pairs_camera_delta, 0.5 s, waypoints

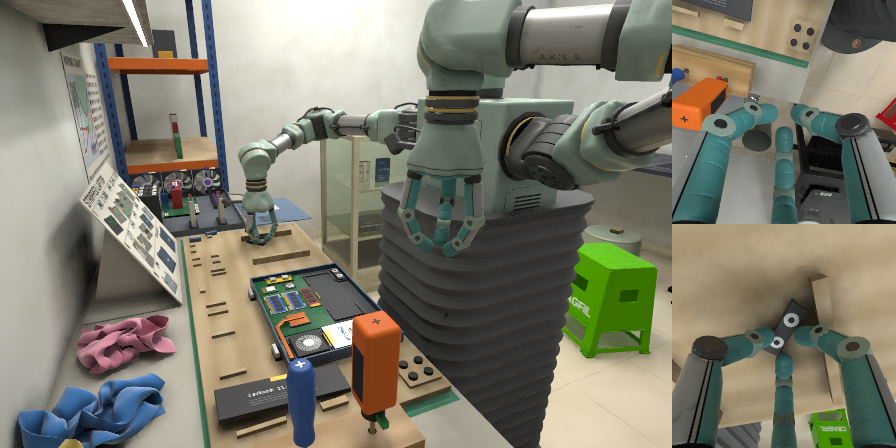R -230 41 1187, 0 94 34, 40 -31 86, 23, tips 0 -19 146, 17 10 147, -17 10 147. L 133 22 504, 1 94 33, 39 -31 87, 16, tips 0 16 147, 14 -8 147, -14 -8 147. Base. Camera 467, 0 -94 -33

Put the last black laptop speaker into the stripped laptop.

R: position x=+0 y=+1 z=+1 grip=-13 thumb thumb_x=+0 thumb_y=+0 thumb_z=+0 index index_x=-9 index_y=-5 index_z=-1 middle middle_x=+9 middle_y=-5 middle_z=-1 | L: position x=+0 y=+0 z=+0 grip=+1 index index_x=+0 index_y=+0 index_z=+0 middle middle_x=+0 middle_y=+0 middle_z=+0 | base forward=+0 left=+0 turn_left=+0.0
